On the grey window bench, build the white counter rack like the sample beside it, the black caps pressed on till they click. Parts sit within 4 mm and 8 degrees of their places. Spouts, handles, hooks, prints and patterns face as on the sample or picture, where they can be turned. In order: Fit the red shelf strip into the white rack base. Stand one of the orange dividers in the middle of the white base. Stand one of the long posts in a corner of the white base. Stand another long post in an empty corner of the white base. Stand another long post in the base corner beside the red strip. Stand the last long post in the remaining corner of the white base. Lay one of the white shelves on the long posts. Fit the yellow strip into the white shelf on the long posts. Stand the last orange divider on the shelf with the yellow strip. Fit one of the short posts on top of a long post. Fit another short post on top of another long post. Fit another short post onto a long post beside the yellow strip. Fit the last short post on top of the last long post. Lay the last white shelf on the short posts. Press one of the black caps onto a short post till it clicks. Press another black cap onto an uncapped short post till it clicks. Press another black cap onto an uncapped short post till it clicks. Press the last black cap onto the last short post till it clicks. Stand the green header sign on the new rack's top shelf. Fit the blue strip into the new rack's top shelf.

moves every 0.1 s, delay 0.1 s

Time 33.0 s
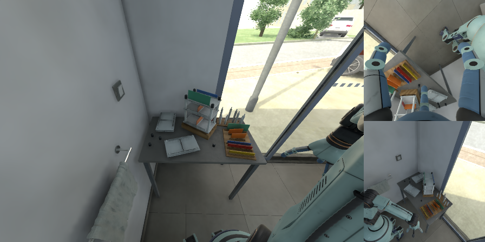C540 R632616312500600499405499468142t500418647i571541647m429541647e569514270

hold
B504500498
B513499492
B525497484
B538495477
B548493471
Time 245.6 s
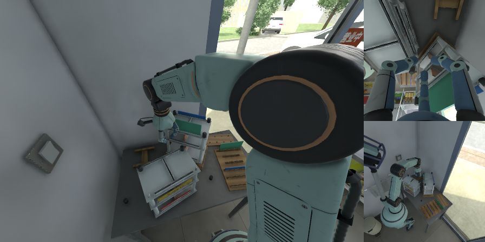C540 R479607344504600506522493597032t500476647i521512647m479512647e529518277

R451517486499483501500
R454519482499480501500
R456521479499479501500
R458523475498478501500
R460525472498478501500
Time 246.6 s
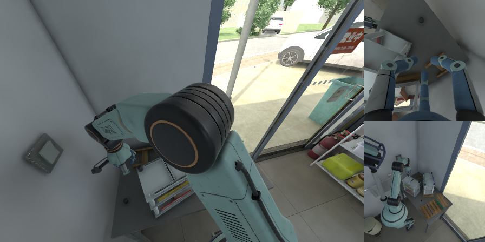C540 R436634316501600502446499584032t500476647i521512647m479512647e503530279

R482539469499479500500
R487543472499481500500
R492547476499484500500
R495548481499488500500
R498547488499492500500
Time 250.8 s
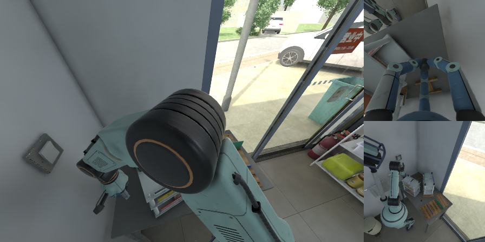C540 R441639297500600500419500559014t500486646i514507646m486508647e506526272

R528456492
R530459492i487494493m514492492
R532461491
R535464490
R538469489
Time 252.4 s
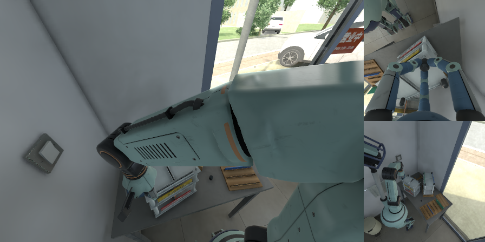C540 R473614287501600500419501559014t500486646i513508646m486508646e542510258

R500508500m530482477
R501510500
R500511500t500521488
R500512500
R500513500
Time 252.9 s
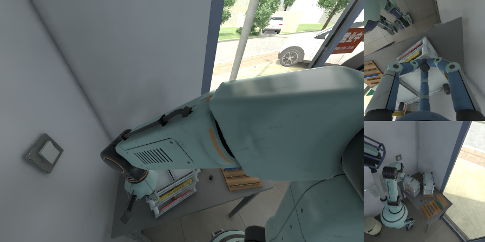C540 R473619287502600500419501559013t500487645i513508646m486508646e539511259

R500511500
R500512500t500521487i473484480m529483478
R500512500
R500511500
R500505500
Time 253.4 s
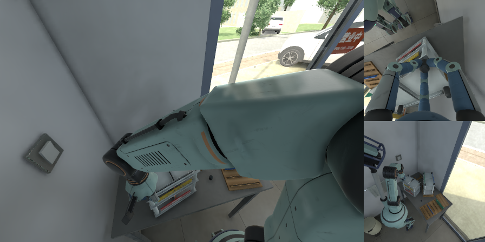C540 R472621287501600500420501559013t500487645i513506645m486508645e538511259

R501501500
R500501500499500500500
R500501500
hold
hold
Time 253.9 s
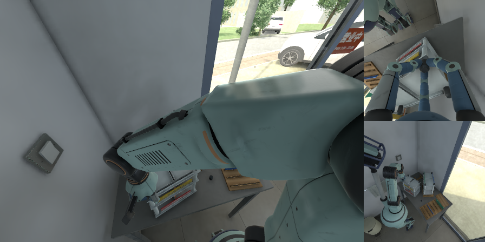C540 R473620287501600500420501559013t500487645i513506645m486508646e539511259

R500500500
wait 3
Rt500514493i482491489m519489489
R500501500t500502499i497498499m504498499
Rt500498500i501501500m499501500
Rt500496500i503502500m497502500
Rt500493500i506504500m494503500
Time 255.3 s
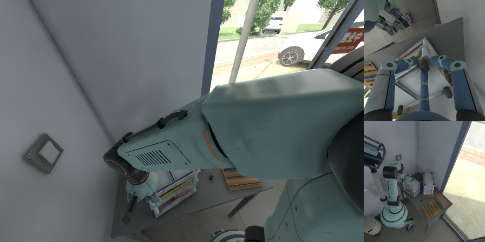C540 R473620287501600499420501559032t500476647i521511646m479512646e539511259

R501482500i500501500
R503471502
R509465505
R519466511
R529471517500501500500
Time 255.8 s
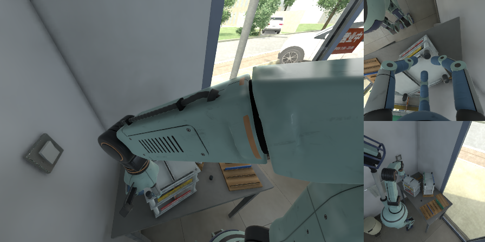C540 R477605290501600499420501559033t500476647i521512646m479512646e548509254

R538480522500503500500
R543489525500504499500
R546498527500504499500
R547505528501505499500
R547510528501505499500
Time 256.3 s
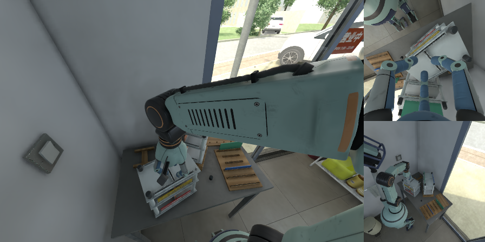C540 R500600303500600499424501565033t500476647i521512646m479512646e557509245

R546516527501506499500
R544521526501506499500
R542525525500506499500
R540530523500506499500
R538535522501506499500
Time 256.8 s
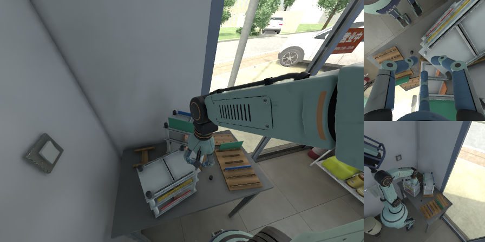C540 R524611316500600498432501573033t500476647i521512646m479512646e551509246

R534539520501505499500
R530542519501505499500
R527546516501506499500
R523549514501506499500
R520552511501505499500
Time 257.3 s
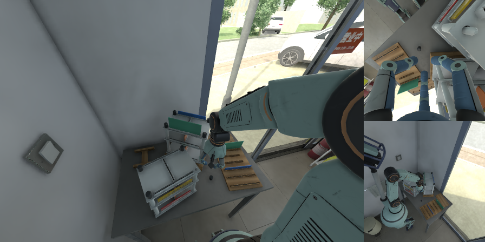C540 R539634326500600499439501579033t500476647i521512646m479512646e546511265

R516553509501505499500
R512554507501504500500
R509554505
R506551503500501499500
R503544502500501499500
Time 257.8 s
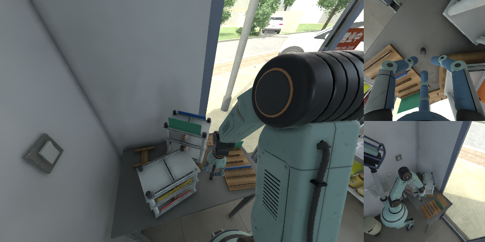C540 R545663329500600499444501583033t500476647i521512646m479512646e545523292

R501531501
R501518499
R500507499501500500500
hold
hold
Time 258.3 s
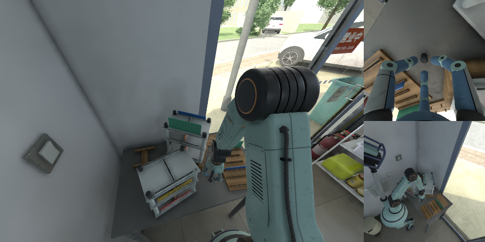C540 R546672330500600499444501583033t500476647i521512646m479512646e545528301

hold
R501503500
R502507501
R502512501
R501516500
R500514500
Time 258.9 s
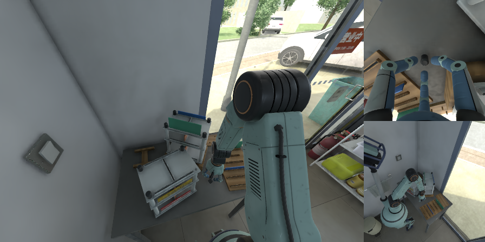C540 R546677330500600499444501583033t500476647i521512646m479512646e545532305

R499509500
R500504500
hold
R500500500
hold
Rt500505500i497498500m504498500
hold
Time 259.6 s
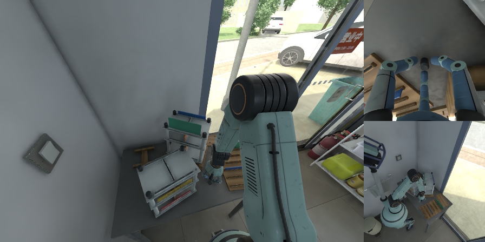C540 R546679330500600499444501583032t500476647i521512646m479512646e545533307

Rt500505500i496498500
Rt500505500i496498500m504498500
Rt500505500i496498500m504498500
Rt500505500i496498500
Rt500505500i496498500m504498500
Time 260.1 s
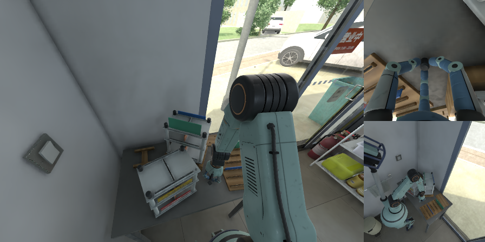C540 R546679330500600499444501583019t500484647i516509646m484509646e545533307

Rt500502499i498498499m503498499
Rt500506497i493495496m508495496
Rt500509494i488492492m513492492
R500500500t500511494i487493492m513492492
R500494500t500510495i487494493
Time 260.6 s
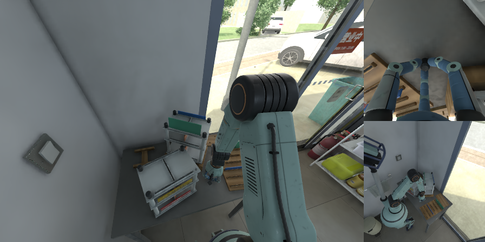C540 R546679330500600499444501583015t500486646i514508646m486508646e545533307

R500486500
R500473499
R499461498i488494494
R497454496500501500500
R496451494500502500500
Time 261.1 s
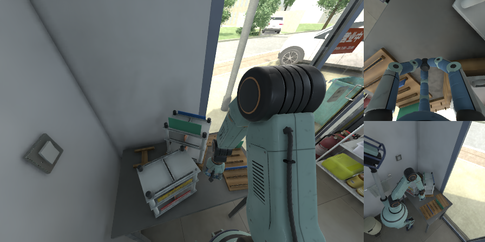C540 R546665329500600500444500583015t500486646i514508645m486508646e546522292

R493450492499506500500
R489451491499510500500
R484453489500513500500
R481454487500514500500
R478456486499514501500
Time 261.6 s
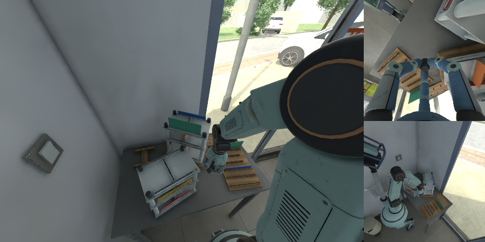C540 R540639324501600500459500591015t500486646i514508645m486508646e546511264

R475458487499513501500
R473459487499510500500
R472460486499506500500
R472464486
R474471488
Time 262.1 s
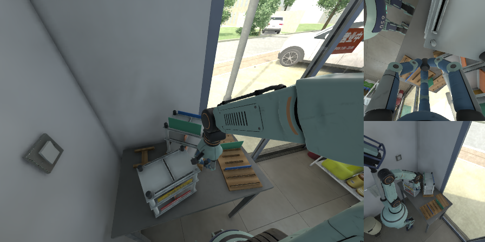C540 R527616316501600500476500597015t500486646i514508645m486508646e551509245

R479483492
R485495495
R492506497i488495494
R497511499
hold
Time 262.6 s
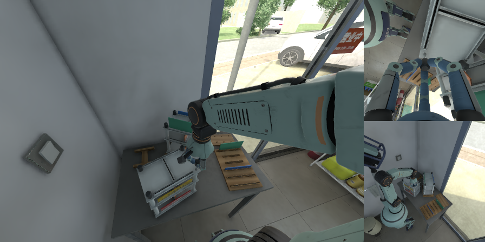C540 R518611313501600499476501597015t500486646i514508645m486508646e553509245

R500502500
hold
hold
R500504500t500512494i485493492m515491491
R500508499t500519489i476488485m524486483
R500509499t500522487i473486482m527484480
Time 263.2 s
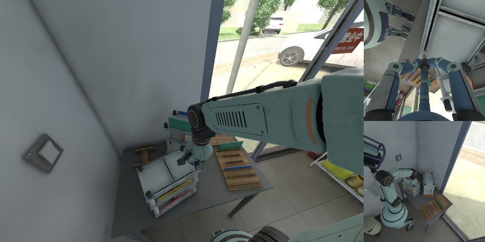C540 R518614312501600499476501597014t500486646i514508645m486508646e552509246

R500508500500500501500i473486481m527484479
R500509500
R500510500
R500512501
R500513501
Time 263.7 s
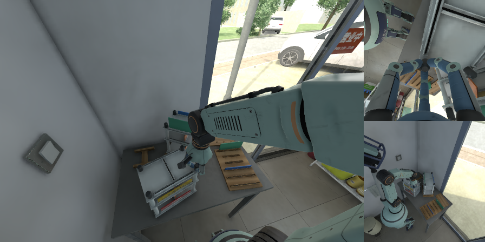C540 R518619312500600499476501597013t500487645i513508645m486508645e551509249

R500512500
R500513500t500521487i474485482m527484481
hold
hold
R500504500
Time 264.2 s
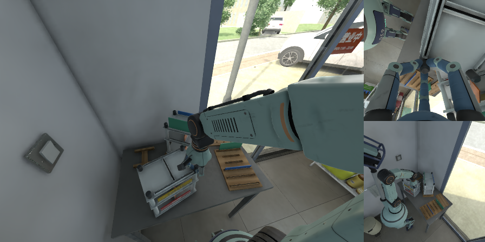C540 R518621313500600500476500597012t500488645i513506644m486508644e550509250

R500500500
R500500500
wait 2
Rt500511494i486493492m515491492
Rt500500499i499500500m501500500
Rt500498500i502501500m498501500
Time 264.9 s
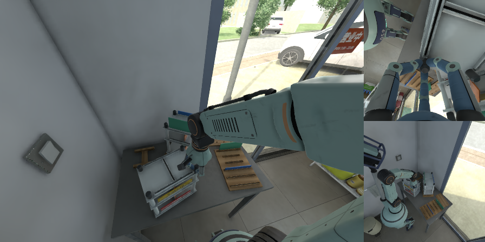C540 R518620313500600499476501597013t500487645i513506644m485508645e550509249

Rt500496500i503502500m497502500
Rt500492500i506504500m494503500
Rt500490501i507505501m493504501
Rt500493501i505504502m496502501
Rt500497501m499501501
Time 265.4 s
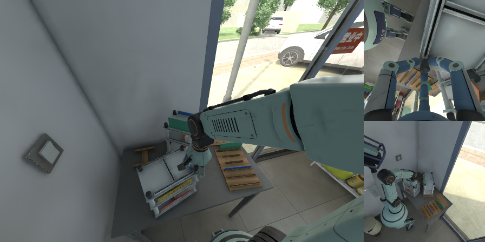C540 R518621312500600499476501597030t500477646i520510645m479512646e550509249

R500496500
R500489500i500501500
R502480502
R505472504
R511470511
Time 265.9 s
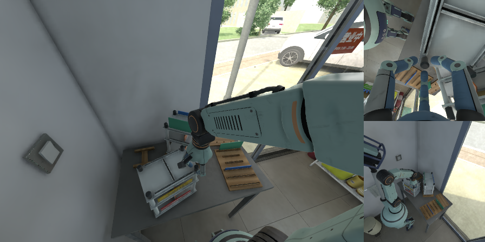C540 R519614313500600499476501597033t500476646i521512646m479512647e552509245

R520474521
R530482530
R536491535500501499500
R539499538
R539504539500502499500
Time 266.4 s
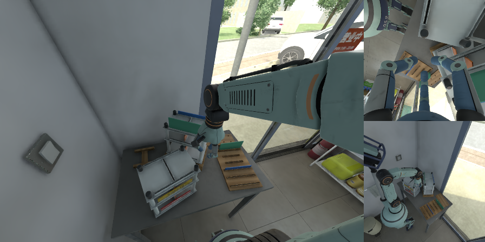C540 R533604327500600499477501597033t500476646i521512646m479512647e548509251

R539509539
R538514538501501499500
R537519537501501499500
R537523536501502499500
R535527535
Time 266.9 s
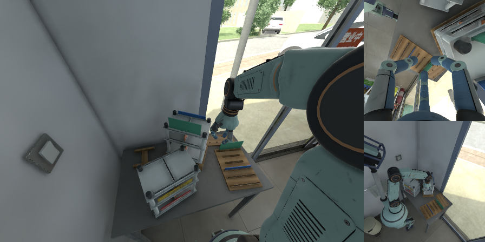C540 R554610347499600498479502598033t500476646i521512646m479512647e549513272

R534530534501501499500
R532532533501502499500
R532534533
R531535532501501499500
R531536531501501499500
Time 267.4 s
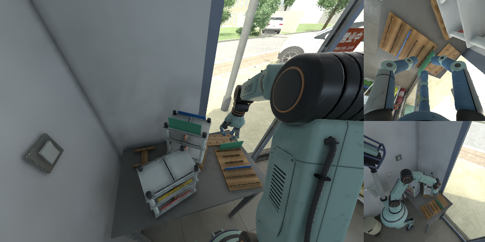C540 R572626365500600499482501598033t500476646i521512646m479512647e557524294

R530538530
R528540528501501500500
R524542525
R520543521
R514537515501501499500
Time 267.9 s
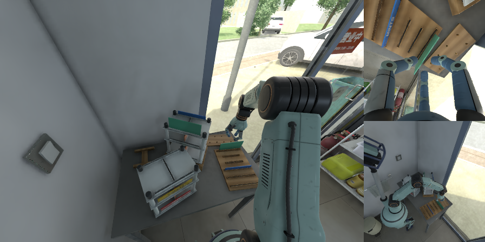C540 R587647380499600499484501599033t500476646i521512646m479512647e566541313

R507527507
R501516503
hold
hold
hold
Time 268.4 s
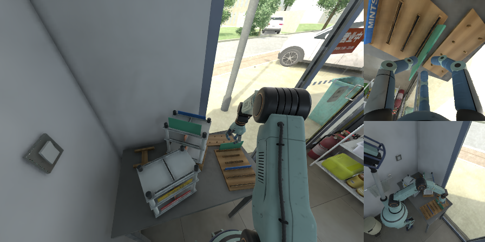C540 R590657384500600499484501599033t500476646i521512646m479512647e568546316

R500503499t500505500i496498500m504498500
R500505499
R500505499t500505500i496498500m504498500
R500505500t500501500i499499500m501499500
R500505500t500507497i492495496m509495496
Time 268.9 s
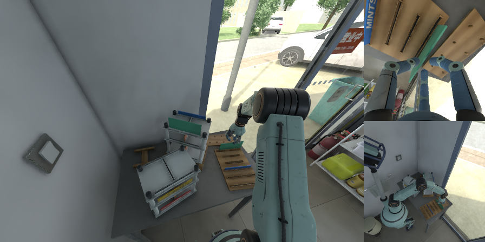C540 R590659383500600499484501599024t500481646i517510646m482510647e568546317

R500506500t500501500i498499500m502499500
R500510500t500508497i490494495m510494495
R500513500t500514493i482490489m518490489
R500511500t500502499i497498499m504498499
R500507500t500493503i508504505m492504505
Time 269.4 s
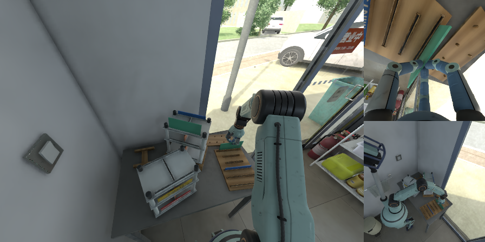C540 R590664383500600499484501599002t500489643i506505641m494505641e568549319

Rt500491505
hold
Rt500499501
R500500500t500501499
hold
